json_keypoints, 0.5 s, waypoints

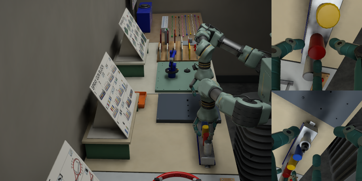R 392 -104 157, 0 0 -100, -100 9 0, 69, tips 0 -43 146, 37 21 146, -37 21 146. L 417 158 86, 0 0 -100, -78 -62 0, 49, tips 0 34 147, 27 -17 147, -28 -14 146. Base. Camera 693 1539 1037, 2 -89 -46, -100 0 -5
{"right": {"points": [392.5, -103.6, 277.5, 436.8, -107.6, 157.4, 347.8, -99.8, 157.6], "thumb": [0.0, -42.9, 146.4], "index": [36.8, 21.1, 146.2], "middle": [-37.1, 21.2, 146.1]}, "left": {"points": [417.5, 157.9, 206.0, 390.0, 136.3, 86.0, 444.2, 179.6, 85.9], "thumb": [0.0, 34.0, 146.9], "index": [27.3, -17.5, 146.5], "middle": [-28.2, -14.3, 146.1]}, "base": [0.0, 0.0, 0.000]}

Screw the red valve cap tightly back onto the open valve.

{"right": {"points": [392.4, -104.1, 277.5, 436.8, -108.2, 157.4, 347.3, -100.4, 157.6], "thumb": [0.0, -43.0, 146.4], "index": [37.0, 21.4, 146.0], "middle": [-37.5, 21.2, 146.0]}, "left": {"points": [417.3, 157.6, 210.9, 380.1, 128.3, 91.0, 453.8, 187.1, 90.8], "thumb": [0.0, 42.8, 146.5], "index": [37.2, -21.5, 146.1], "middle": [-42.5, -26.9, 146.2]}, "base": [-0.2, 0.1, 0.000]}
